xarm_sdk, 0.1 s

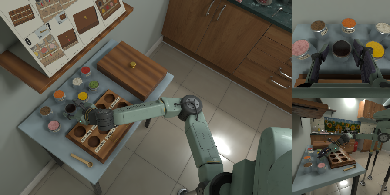R 896 -175 812, 79 -19 -59, -24 -97 0, 61. Base. Camera 535 190 1775, 5 -50 -86, -94 -32 13
arm.set_servo_cartesian([895.8, -174.7, 812.3, 179.9, -54.0, -13.6])
arm.set_gripper_position(433)
base.move(0.0, 0.0, 0.0)

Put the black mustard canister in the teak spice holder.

arm.set_servo_cartesian([895.8, -174.8, 812.8, 179.9, -54.1, -13.6])
arm.set_gripper_position(298)
base.move(0.2, -0.1, 0.0)
